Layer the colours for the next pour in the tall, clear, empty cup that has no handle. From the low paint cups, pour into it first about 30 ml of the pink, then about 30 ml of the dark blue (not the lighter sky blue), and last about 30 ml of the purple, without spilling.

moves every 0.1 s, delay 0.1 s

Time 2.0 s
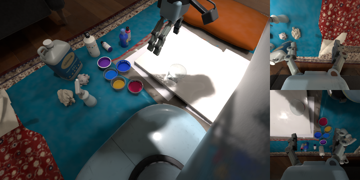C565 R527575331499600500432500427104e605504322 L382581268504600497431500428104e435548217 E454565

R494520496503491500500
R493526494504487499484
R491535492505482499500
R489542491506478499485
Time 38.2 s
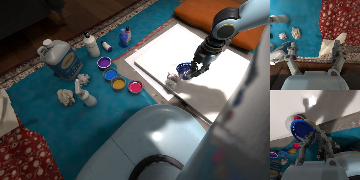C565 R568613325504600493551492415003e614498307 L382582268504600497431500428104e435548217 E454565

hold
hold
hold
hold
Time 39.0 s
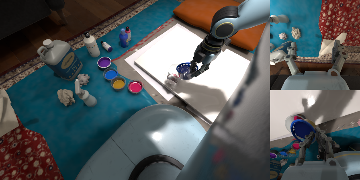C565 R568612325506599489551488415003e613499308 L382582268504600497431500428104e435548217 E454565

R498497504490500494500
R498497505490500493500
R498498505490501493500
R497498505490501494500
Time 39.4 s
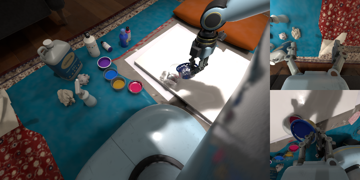C565 R568610327515596475549470418003e609505311 L382582268504600497431500428104e435548217 E454565

R498499504491500495500
R498500503494500496500
R498500502497500497500
R499501502498500499500
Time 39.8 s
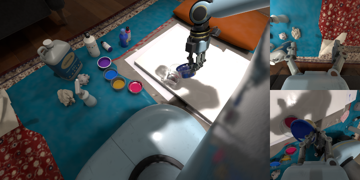C565 R567609328521591464546458422003e606511311 L382582268504600497431500428104e435548217 E454565

R499501501499500500500
R499501501499500499500
hold
R500502501499500499500
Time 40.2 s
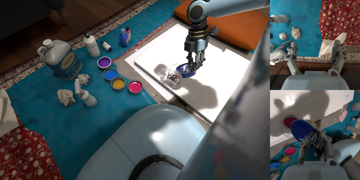C565 R566609328523589462546455423003e605512311 L382582268504600497431500428104e435548217 E454565

R500501501
R499501501499500500500
R499501501499500500500
R499501501499500499500
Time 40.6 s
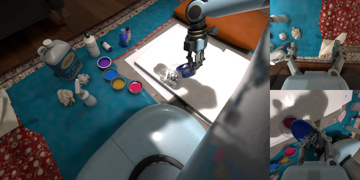C565 R566609329523589460546454424003e604513311 L382582268504600497431500428104e435548217 E454565

R499501501
R500501501499500499500
hold
R499502501499500500500
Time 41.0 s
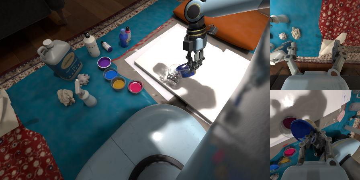C565 R566609329524588459545452425003e603515311 L382582268504600497431500428104e435548217 E454565

R499502501499500499500
R499501501499500499500
hold
R500501501499500500500
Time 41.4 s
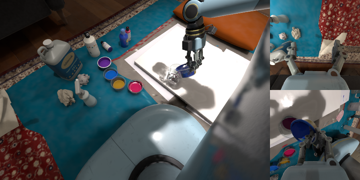C565 R566609329525587457545450425003e602516311 L382582268504600497431500428104e435548217 E454565

R500501501499500499500
R499501501499500499500
R499501501499500499500
hold
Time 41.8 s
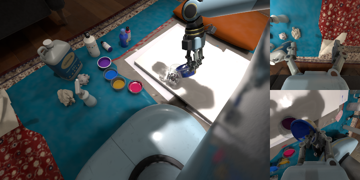C565 R566609329526586456544449426003e601517311 L382582268504600497431500428104e435548217 E454565

R500501501499500499500
hold
R499502501499500500500
R499502501499500500500
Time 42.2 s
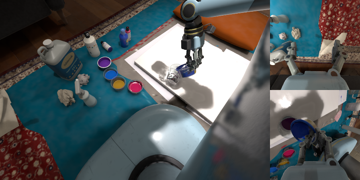C565 R566609330527585455544447427003e600518311 L382582268504600497431500428104e435548217 E454565

R499501501
R500501501
R501502499503500501500
R502503497507500504500
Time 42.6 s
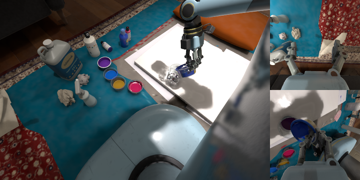C565 R565609330527585454544447427003e601518311 L382582268504600497431500428104e435548217 E454565

R503504495511500507500
R504505493513500508500
R503506493514500509500
R503507494515500510500
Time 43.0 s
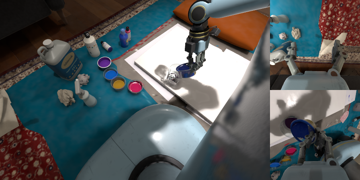C565 R567610327519593470548464420003e609506311 L382582268504600497431500428104e435548217 E454565

R502508494514500510500
R502507495513499508500
R502506496510499506500
R501505497507500505500
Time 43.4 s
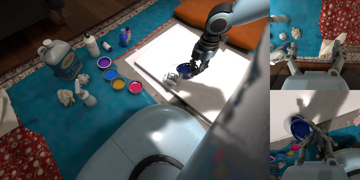C565 R568613325506599489551487415003e614498307 L382582268504600497431500428104e435548217 E454565

hold
hold
hold
hold
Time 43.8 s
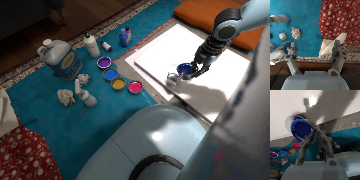C565 R569613325503600493551493414003e614497307 L382582268504600497431500428104e435548217 E454565

hold
hold
hold
hold
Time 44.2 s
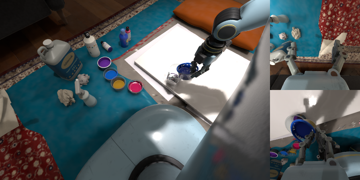C565 R569613325503600493551493415003e614497307 L382582268504600497431500428104e435548217 E454565

hold
hold
hold
hold
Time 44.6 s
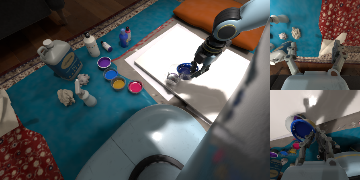C565 R569613325503600493551493415003e614497307 L382582268504600497431500428104e435548217 E454565

hold
hold
hold
hold
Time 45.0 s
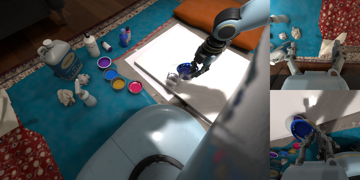C565 R569613325503600493551493415003e614497307 L382582268504600497431500428104e435548217 E454565

hold
hold
hold
hold
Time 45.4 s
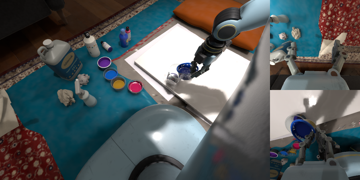C565 R569613325503600493551493415003e614497307 L382582268504600497431500428104e435548217 E454565

hold
hold
hold
hold
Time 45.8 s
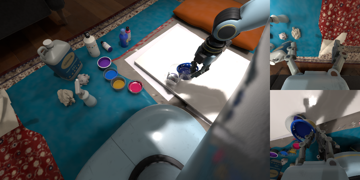C565 R569613325503600493551493415003e614497307 L382582268504600497431500428104e435548217 E454565

hold
hold
hold
hold
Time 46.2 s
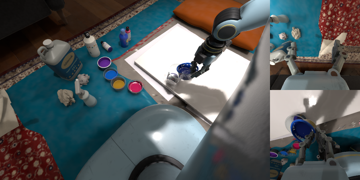C565 R569613325503600493551493415003e614497307 L382582268504600497431500428104e435548217 E454565

hold
hold
hold
hold
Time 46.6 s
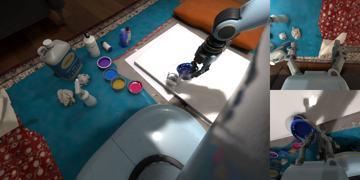C565 R569613325503600493551493415003e614497307 L382582268504600497431500428104e435548217 E454565

R498502501502500501500
R496503501503500502500
R494504501505500503500
R492504502508500504500
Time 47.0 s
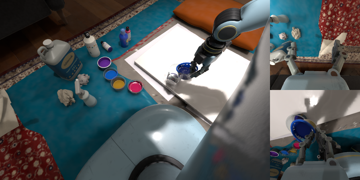C565 R568614325501600496551496414003e615498304 L382582268504600497431500428104e435548217 E454565

R489504503510500506500
R485505504510500507500
R479505506509500506500
R472504509508500505500
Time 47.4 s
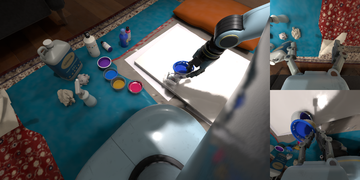C565 R562615326493599510551512415003e615502296 L382582268504600497431500428104e435548217 E454565

R466503513507500503500
R461502515505500502500
R457502516504500502500
R455501516503500502500
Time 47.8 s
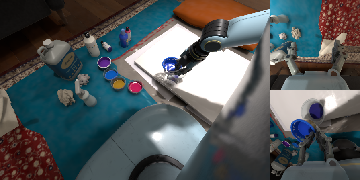C565 R547615332489598518550522416003e607515288 L382582268504600497431500428104e435548217 E454565

R455501517503500502500
R456503517503500502500
R457507516503500502500
R458510516503500502500
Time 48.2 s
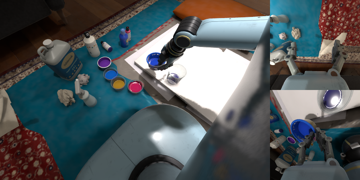C565 R527616339486596522550526417003e592532283 L382581268504600497431500428104e435548217 E454565

R460516515503500502500
R462521514
R463525514502500501500
R464527514503500502500
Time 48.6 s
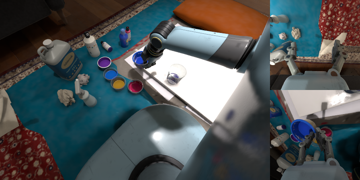C565 R510623346484595525549530418003e573544281 L382581268504600497431500428104e435548217 E454565

R467528512503500502500
R471529511
R477529509502500501500
R484529506
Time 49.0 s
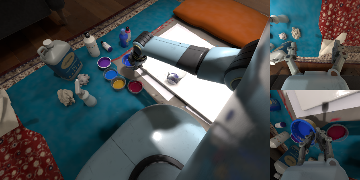C565 R495635351482594528549533419003e556550284 L382581268503600497431500428104e435548217 E454565

R492529503
R497529501
R501526500
R502522500
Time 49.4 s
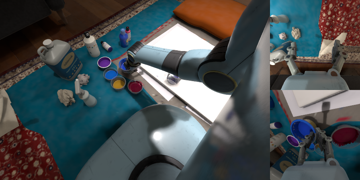C565 R492648352482594529549534420003e548551288 L382582268504600497431500428104e435548217 E454565

R501516500
R500511500
R500507500
R501505500500501500518
